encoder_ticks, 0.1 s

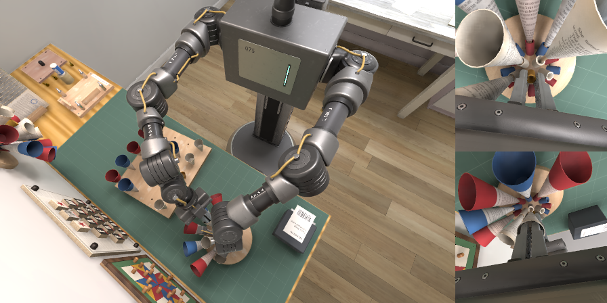R joints 90 4 -88 59 -64 10 72, 655 46 160, 12 49 -86, -97 25 1, 5. L joints 96 1 -126 46 -62 33 53, 675 125 82, 0 -10 -99, -100 -2 0, 14. Torso joints 714. Base. Camera 665 190 925, -32 -25 -91, -49 87 -7
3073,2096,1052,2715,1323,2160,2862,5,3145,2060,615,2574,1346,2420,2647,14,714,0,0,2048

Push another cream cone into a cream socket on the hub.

3065,2091,1049,2712,1332,2149,2860,8,3145,2060,614,2573,1347,2422,2644,10,714,0,0,2048
